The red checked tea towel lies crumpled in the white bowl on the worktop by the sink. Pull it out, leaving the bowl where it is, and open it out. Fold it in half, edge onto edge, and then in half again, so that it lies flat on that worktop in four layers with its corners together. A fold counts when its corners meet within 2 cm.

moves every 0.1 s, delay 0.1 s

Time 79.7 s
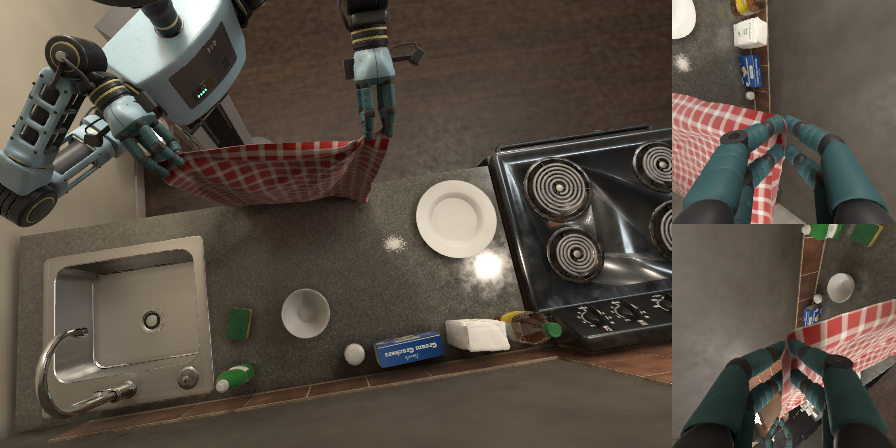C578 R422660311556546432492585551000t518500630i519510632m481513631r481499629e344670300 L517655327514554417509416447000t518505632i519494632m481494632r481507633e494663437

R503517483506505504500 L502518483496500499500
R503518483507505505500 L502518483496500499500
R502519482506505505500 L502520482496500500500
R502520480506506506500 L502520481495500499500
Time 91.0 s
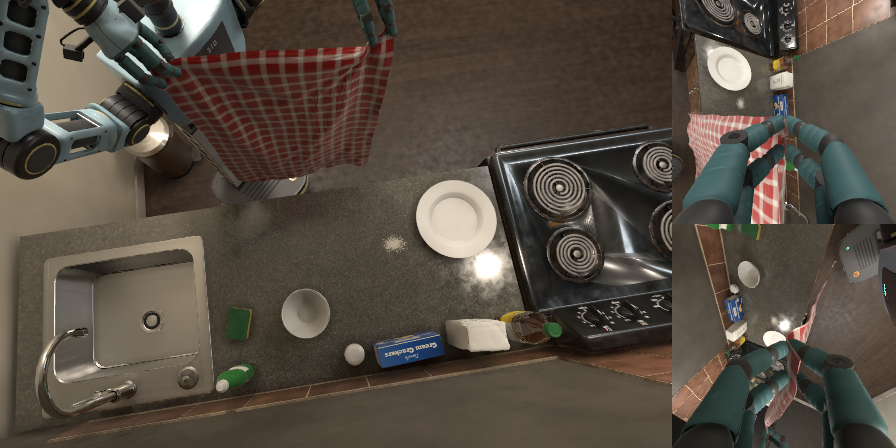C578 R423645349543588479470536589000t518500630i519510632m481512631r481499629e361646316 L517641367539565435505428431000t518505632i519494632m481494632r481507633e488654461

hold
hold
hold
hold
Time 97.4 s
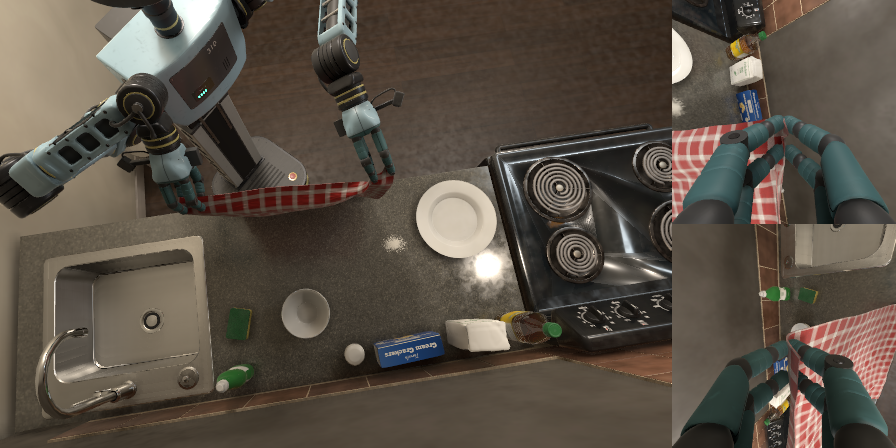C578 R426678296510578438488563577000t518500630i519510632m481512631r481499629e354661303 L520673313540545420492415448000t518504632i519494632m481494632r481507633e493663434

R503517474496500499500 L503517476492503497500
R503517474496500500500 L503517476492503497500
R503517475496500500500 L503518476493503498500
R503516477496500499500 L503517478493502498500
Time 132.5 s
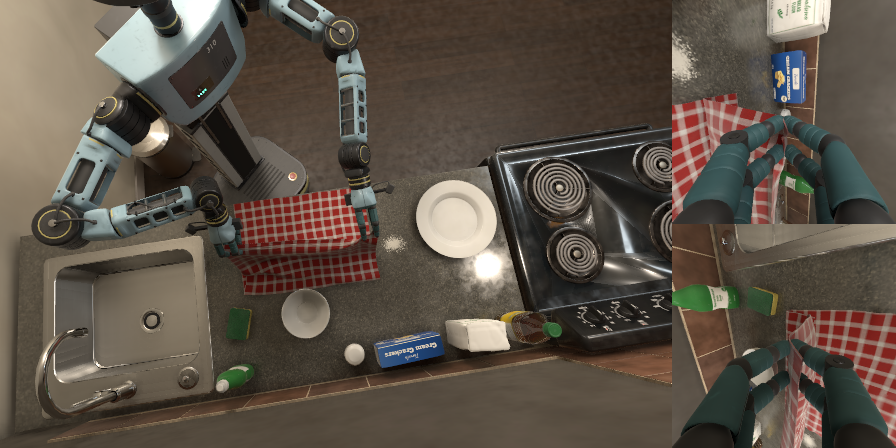C578 R424759285509585448487553584000t519501629i519511633m481512631r481500628e348697291 L521757299521546414505411454000t518505632i519494632m481494632r481507633e499713421

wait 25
Ri500460472
hold
hold
hold
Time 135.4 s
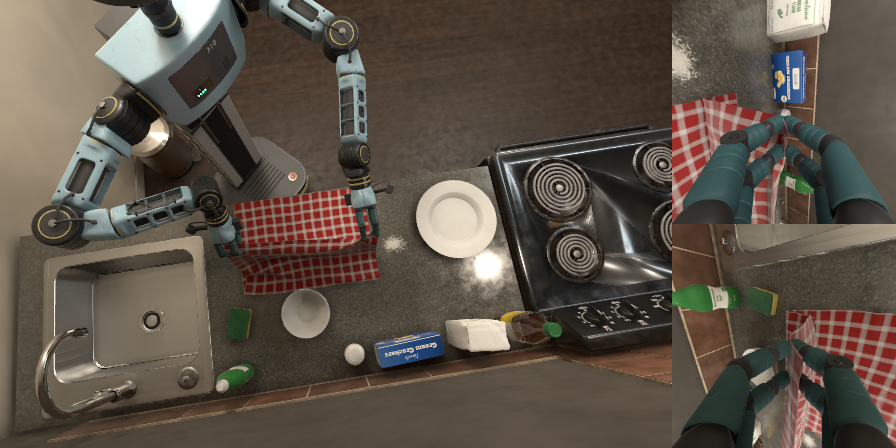C578 R424759285509585448487553584000t519501629i519512633m481512631r481501628e348697291 L521757299521546414505411454000t518505632i519494632m481494632r481507633e499713421

hold
hold
R499504507502500500500 L498504508502501501500
R498509513504500500500 L497510515504501502500
R497517521506500501500 L496518525507501503500
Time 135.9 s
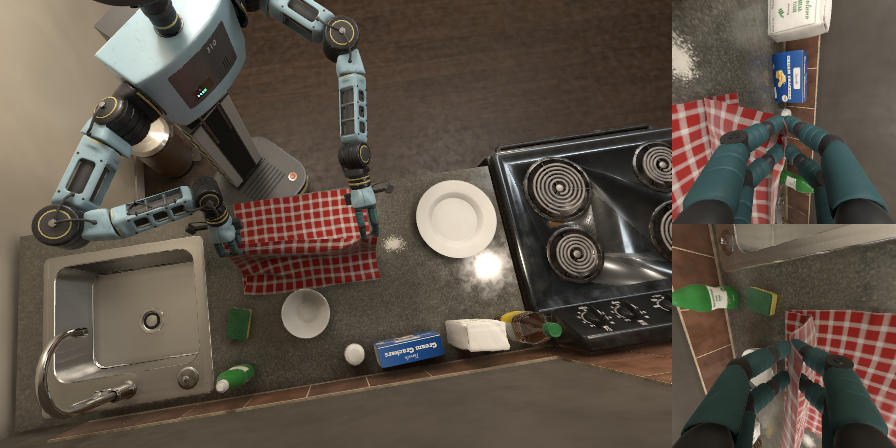C578 R424760286509585449487552584000t519501629i519512633m481512631r481501628e348697291 L520757300521547414505412453000t518505632i519494632m481494632r481507633e499713421

R497523527508500502500 L495525532510501504500
R496527532509500502500 L494529536512501504500e508491517
R496528533510500502500 L494530537513502504500e508490515
R495528532509500501500 L494530537513501504500e507491513
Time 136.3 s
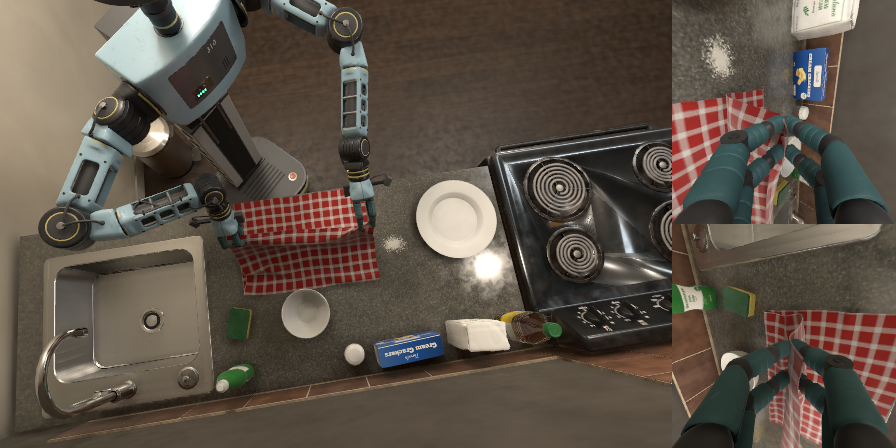C578 R423767295507590456486544588000t519501629i519512633m481512631r481500628e351698290 L519766310518556419508417444000t518505632i519494632m481494632r481507633e502712427

R495528530508500501500 L493530535512501504500e505494512
R496527529506500501500 L494529532512501504500
R495527528505500501500 L495529530512501504500
R495528527504500501500 L494529528512501503500
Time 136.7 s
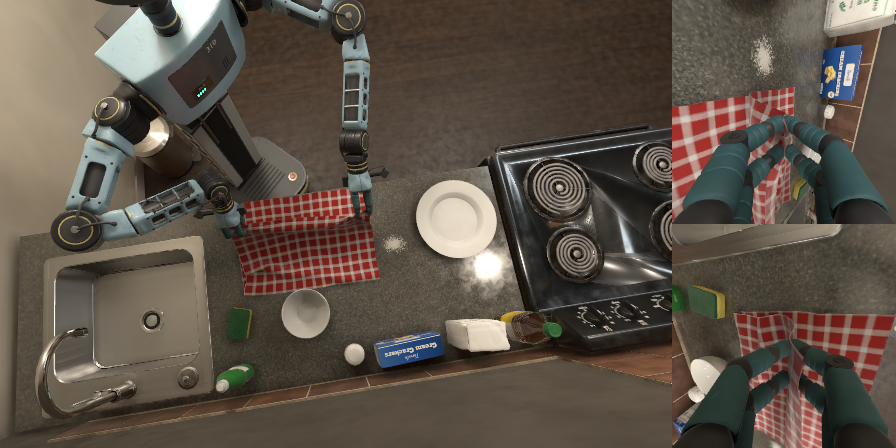C578 R422777305506593464485537592000t519501629i519512633m481512631r481500628e355699289 L517776321514567427511426433000t518505632i519494632m481494632r481507633e504709431

R495527526503500500500 L495528528512501503500
R495527526503500500500e516516498 L495528527511501503500
R495526526503500500500e516518499 L495527527511501503500
R496525525503500500500 L494526525511501502500
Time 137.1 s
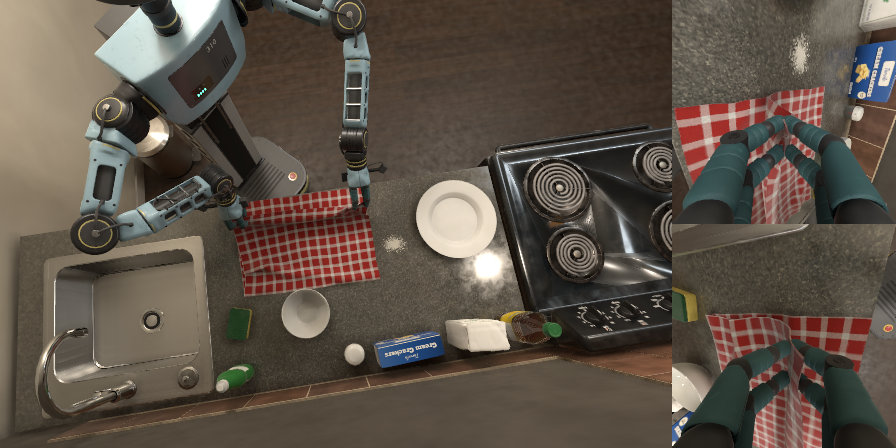C578 R420786313505594467485534593000t519501629i519512633m481512631r481500628e362703288 L516786330511577436512436424000t518505632i519494632m481494632r481507633e504710433

R496524523503500500500 L495524523510501502500
R497522520 L496522521510500502500
R497520518 L497521519509500501500
R497519517 L497519517508500501500
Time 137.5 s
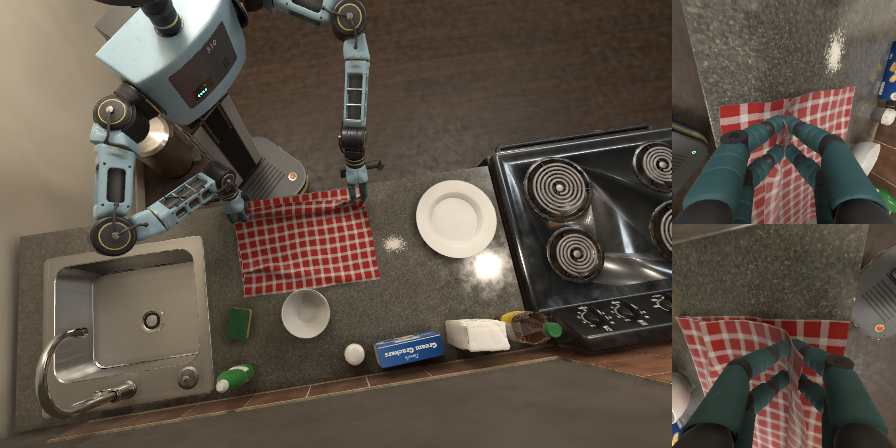C578 R419795320505595469485531594000t519501629i519512633m481512631r481500628e367708288 L514794337508584446513445418000t518505632i519494632m481494632r481507633e504711434

R497519517 L497519516508500501500e498503496
R497519517 L497519516508500501500e498503496
R497518516 L497519516508500501500e498504496
R497515514 L497516514506500501500e498505497
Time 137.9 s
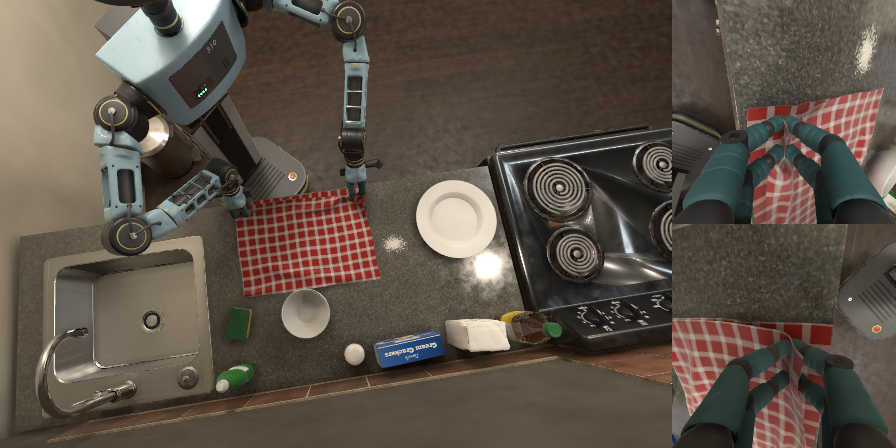C578 R418801326505595470485531594000t519501629i519512633m481512631r481500628e373713289 L513801342507588453514453413000t518505632i519495632m481494632r481507633e504712434

R498512511 L497512511505500501500
R498507507 L498507507
hold
hold
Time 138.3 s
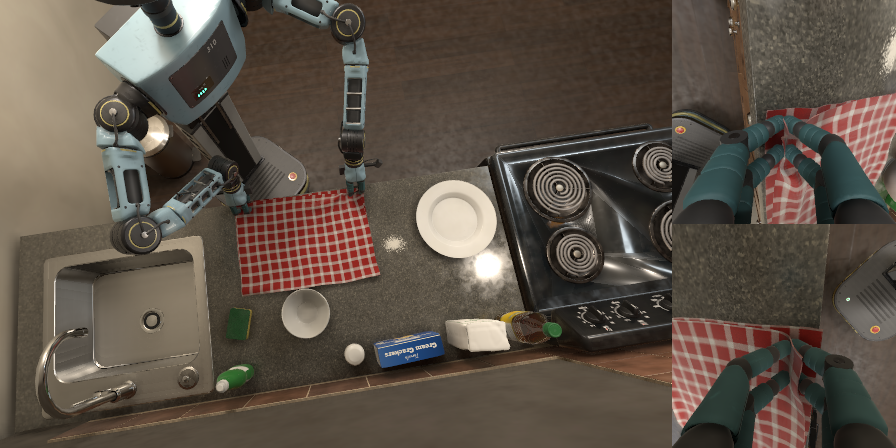C578 R418805329505595469485531594000t519501629i519511633m481512631r481500628e377716290 L513805346506591458514458411000t518505632i519495632m481494632r481507633e504714433

hold
hold
hold
R500500501
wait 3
R500500501500500500500
hold
hold
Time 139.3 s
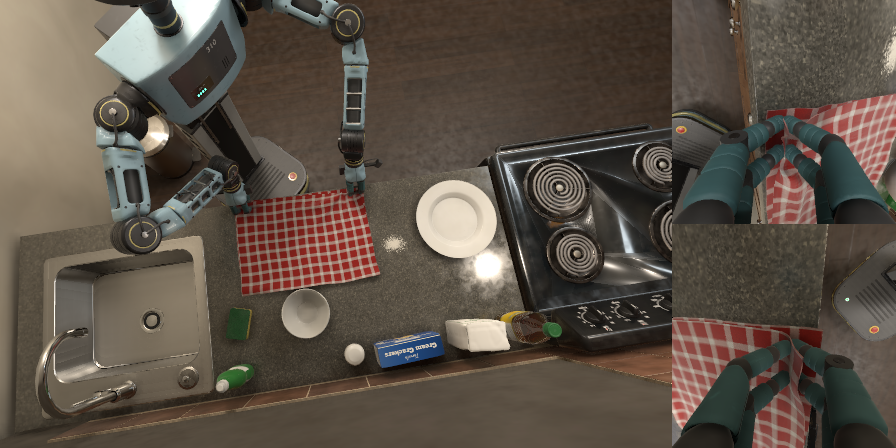C578 R418805329505595470485531594000t519501629i519511633m481512631r481500628e377716290 L513805346506591458514458411000t518505632i519495632m481494632r481507633e504714433

hold
Rt500519487i500462473m500467479r500526480 Lt500474484i500536474m500536474r500462473
Rt500510494i500472483m500477487r500516489 Lt500484490i500525484m500525484r500474483
Rt500492500i500492494m500494497r500496499 Lt500502497i500503495m500503495r500496494
Rt500482502i500506498m500506500r500482502 Lt500513499i500488499m500488499r500510498
Rt500479502i500509498m500508500r500480503 Lt500514499i500485499m500486499r500512498
Rt500482502i500511499m500509501r500480503 Lt500513500i500484500m500484500r500513499
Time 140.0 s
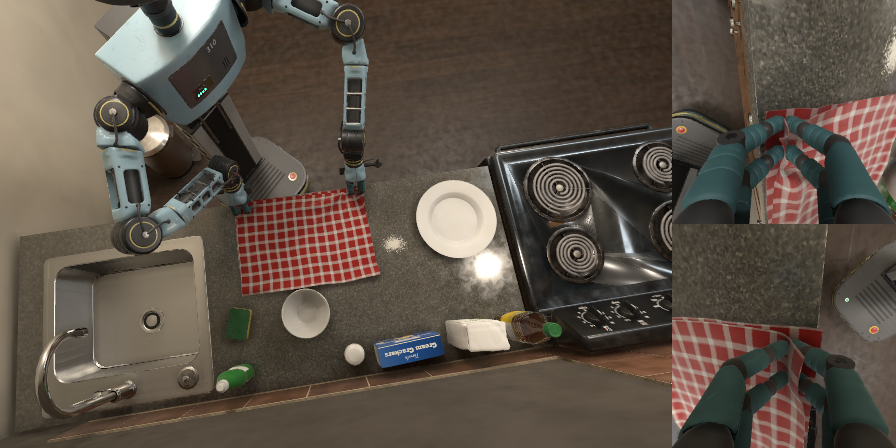C578 R418805329505595470485531594000t519494629i519510631m481512630r481496628e377717290 L513805346506591458514458410000t518509631i519493630m481493630r481510631e504714433

R499499501t500493500i500506500m500505500r500491501 Lt500506500i500486501m500486501r500507500
Rt500499500m500502500r500498500 Lt500501500i500488501m500487501r500502500
Ri500503501m500503501r500501500 L499502503i500489502m500488502r500500501
R499501504 L499502505t500498500i500500501m500499501r500497500
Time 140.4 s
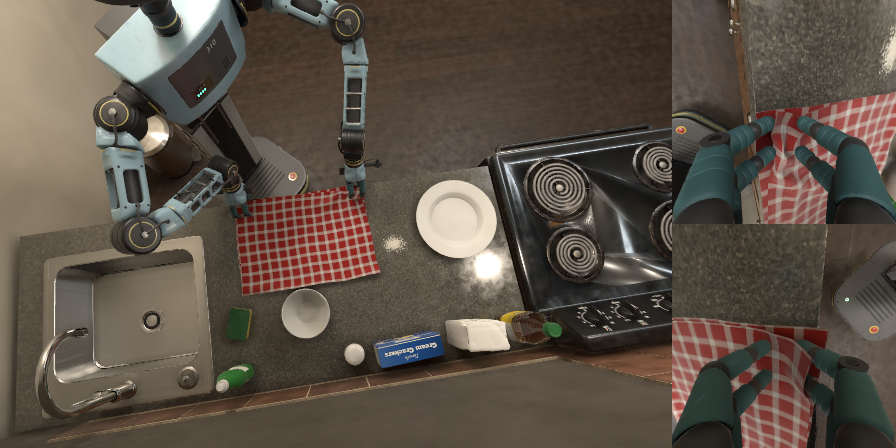C578 R418805329505595470485531594024t519479631i519519630m481519630r481479631e377716290 L513805346506591458514458411022t518521631i519482629m481483629r481520630e504714433

R499502508 L499503508t500495498i500507499m500507499r500492497
R498502513 L498503512t500493498i500511498m500511498r500489496
R497502517m500504501 L497502515i500507499m500508499
R497502520i500504501 L497501516t500504502i500492503m500492503r500506502
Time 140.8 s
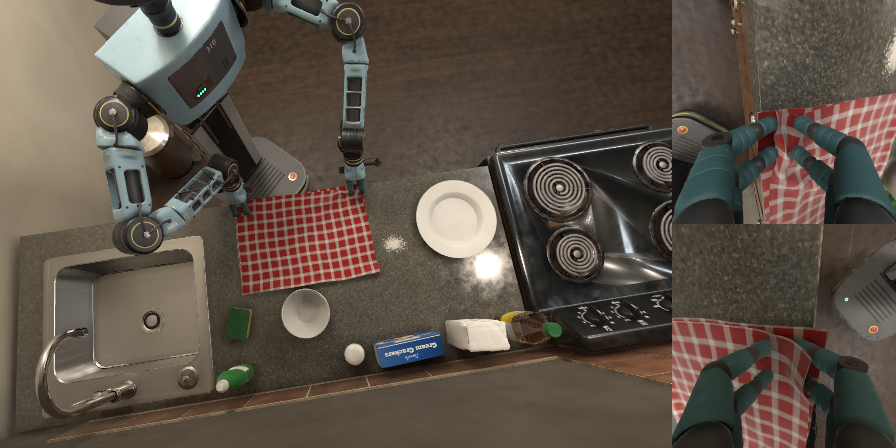C578 R417805330505595470485531594022t519480631i519518630m481518630r481480631e378717290 L513805347506591458514458410013t518516629i519487628m481487628r481514629e504713434

R497501521500501500500t500493500i500513501m500513501r500493500 L496499516500499500500t500512502i500484503m500484503r500515503
R501498518501504499500t500487500i500520501m500522500r500487500 L493495514500496501500t500519502i500477503m500477503r500522503
R507491514502509498500i500513500m500514500 L489489511501493502500i500481501m500482501
R515483508503516497500i500506500m500506500 L484480506502488503500i500489500
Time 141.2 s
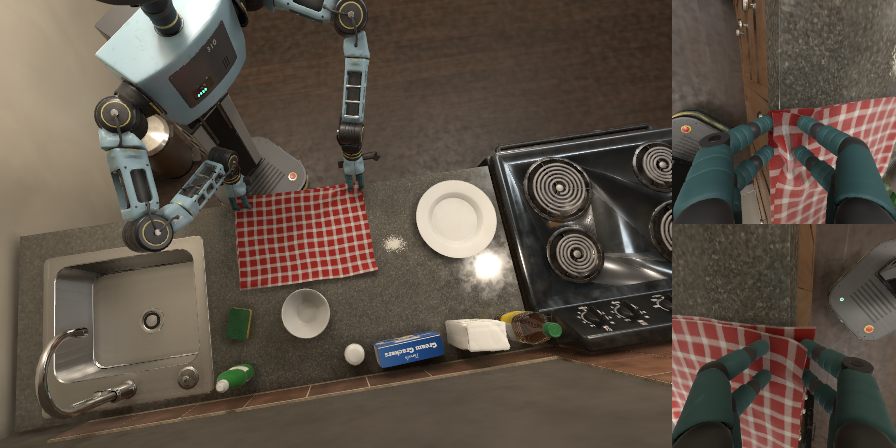C578 R417805337505595470486531594036t519475631i519527631m481527631r481475631e382721292 L512805352507591458516458411031t518524631i519478631m481478631r481523631e505712439

R521478503504522497500 L479475502503483504500m500495500
R526478493504526496500 L475475497504478506500i500499500
R529482483505528496500m500499500 L472479493505474507500
R533487470505529496500 L469486487506470508500e494497473
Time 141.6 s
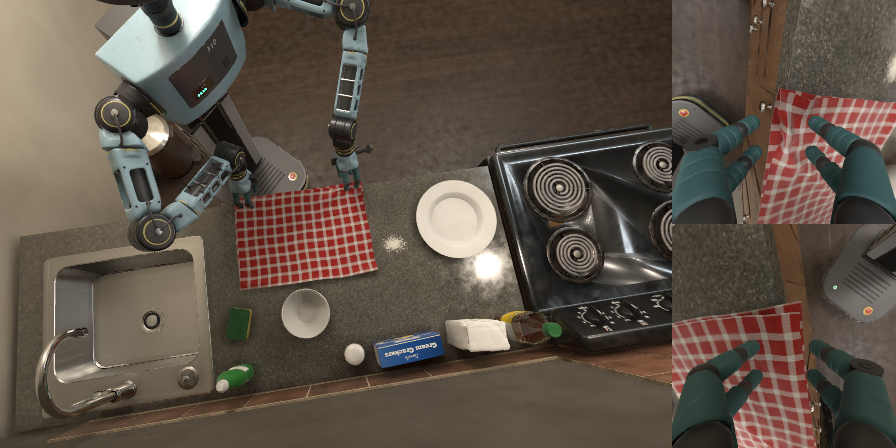C578 R423799338501596473508527596050t519467631i519533631m481534631r481467631e384720292 L506799354510592462533461414050t518533631i519467631m481467631r481533631e506709440

R536491461505530496500 L466492484507466509500e491500467
R538494455505530495500 L465495481507464509500
R538495453505530495500 L466496481507463510500
R538494452505530495500e502493499 L466496481507463510500
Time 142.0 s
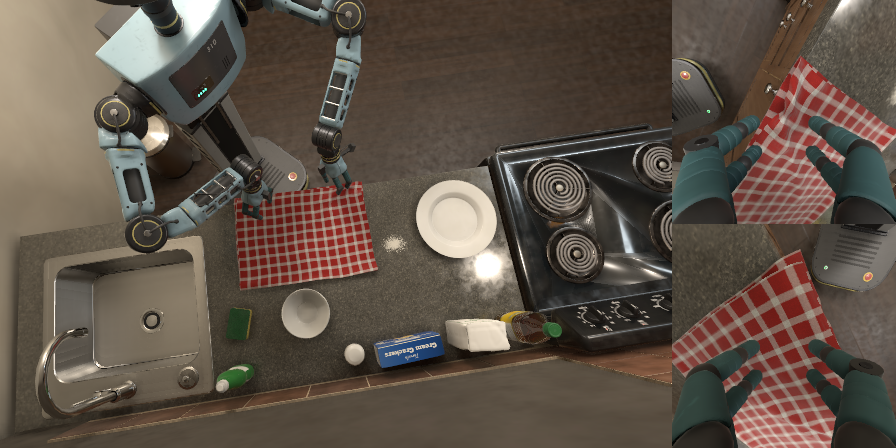C578 R435796327497598479541520589050t519467631i519533631m481533631r481467631e382717291 L495795349512596473565472430050t518533631i519467631m481467631r481533631e504708431

R538494453505530495500 L466496482506463510500
R539494453504530495500 L466496482506463509500
R539495453504530495500 L466497483506464509500
R539495453504530495500 L468500483506467508500
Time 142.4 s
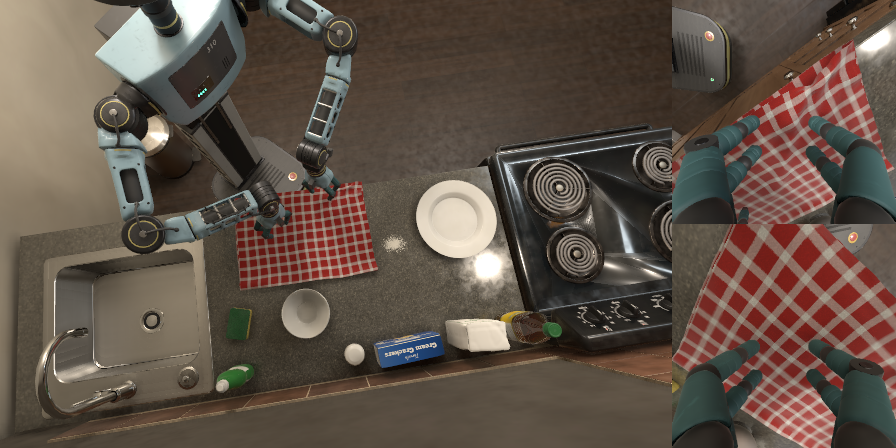C578 R448794311495599487570513570050t519467631i519533631m481533631r481467631e383715291 L484794342510598485591485462050t518533631i519467631m481467631r481533631e498711419

R538495454504529495500 L471504485505471507500
R535498458504527495500 L475508488504478506500
R531503463503523496500 L478512491503482505500
R526510469502518496500 L480515492502486504500
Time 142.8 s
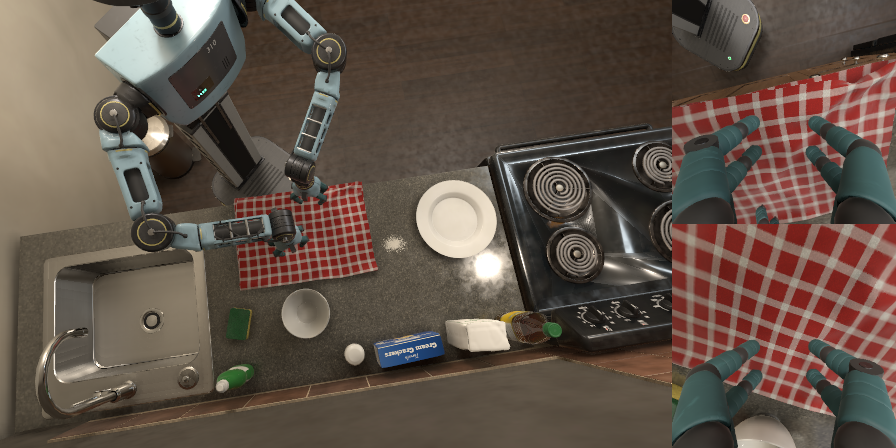C578 R461793295497600494590506543050t519467631i519533631m481533631r481467631e389716293 L474795337505600495600495496050t518533631i519467631m481467631r481533631e491715410

R522515474501514497500 L481515492502487503500
R520518477501511498500 L483513493501489503500
R519518479501510498500 L487509495501492502500
R516515483500508499500 L492505498
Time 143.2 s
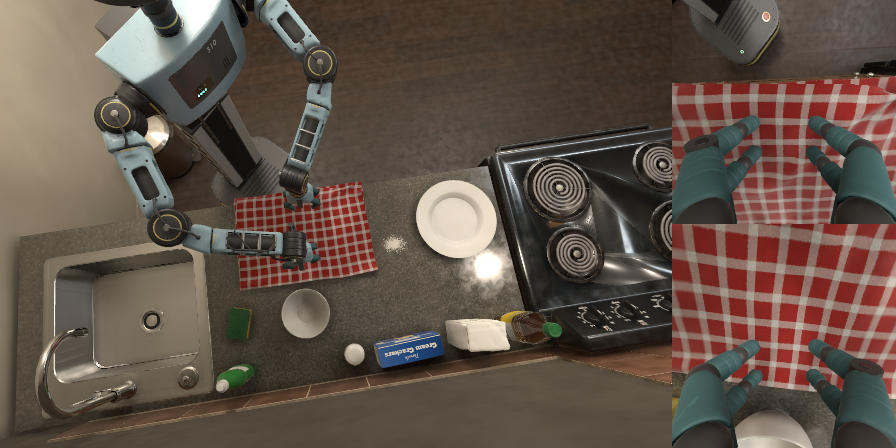C578 R470797285499600497597502525050t519467631i519533631m481533631r481467631e397720296 L468800334501600498599499512050t518533631i519467631m481467631r481533631e485719405

R512512488500506499500
R507507494499503499500
hold
hold
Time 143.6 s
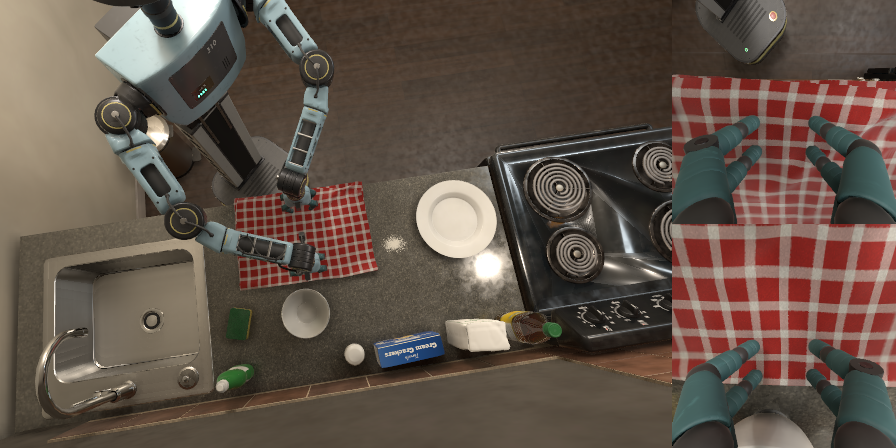C578 R474802280500600499599500516050t519467631i519533631m481533631r481467631e404722301 L466801333500600499599500516050t518533631i519467631m481467631r481533631e483720404

hold
hold
hold
hold
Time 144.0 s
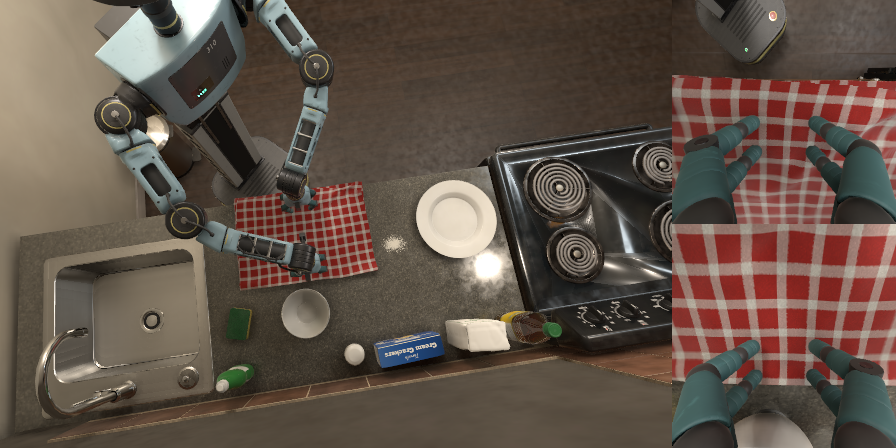C578 R475802280500600498599500516050t519467631i519533631m481533631r481467631e404722301 L466801333500600499599500515050t518533631i519467631m481467631r481533631e483720404

hold
R499498503 L501500501
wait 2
R499499502 L500499502
hold
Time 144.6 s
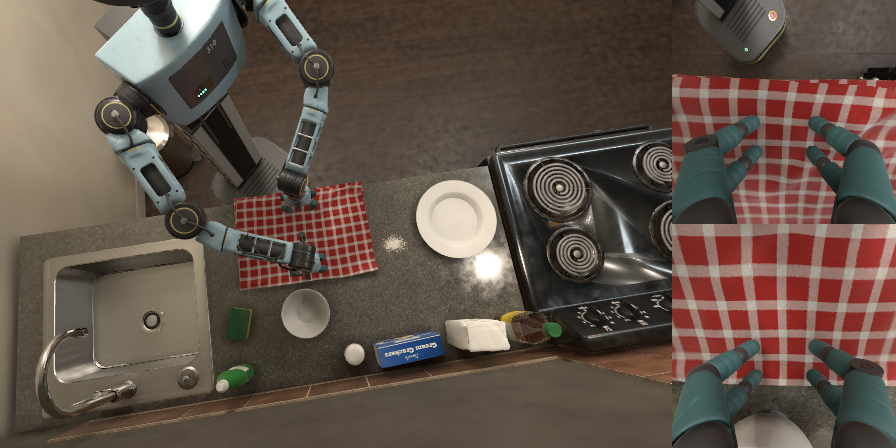C578 R475802280500600498599500516050t519467631i519533631m481533631r481467631e404722301 L466802332500600499599500515050t518533631i519467631m481467631r481533631e483720404

hold
hold
R498502503 L499502503
R497507505 L498507506500499500500
R496511506501501500500 L498512508
